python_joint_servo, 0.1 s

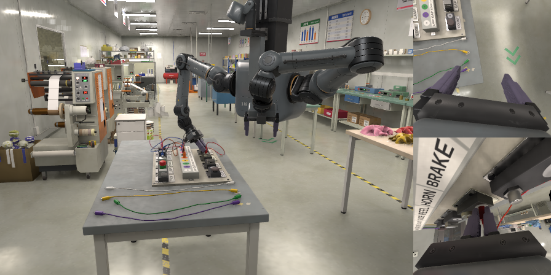R joints 7 113 -91 118 -18 38 -17, 9 -427 882, -16 68 -72, -97 -23 0, 13. L joints 129 52 -116 127 -69 50 -156, 307 182 1140, -41 -28 -87, -57 82 0, 94. Torso joints 446. Base. Camera 1272 855 1408, -69 -69 -24, -71 71 1
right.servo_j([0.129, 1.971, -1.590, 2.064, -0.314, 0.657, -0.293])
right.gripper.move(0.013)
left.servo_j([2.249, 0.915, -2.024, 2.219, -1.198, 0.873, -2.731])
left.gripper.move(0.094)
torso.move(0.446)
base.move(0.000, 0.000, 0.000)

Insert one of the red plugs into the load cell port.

right.servo_j([0.128, 1.971, -1.587, 2.063, -0.320, 0.667, -0.296])
right.gripper.move(0.000)
left.servo_j([2.248, 0.915, -2.024, 2.219, -1.197, 0.872, -2.730])
torso.move(0.447)
base.move(0.000, 0.000, 0.001)
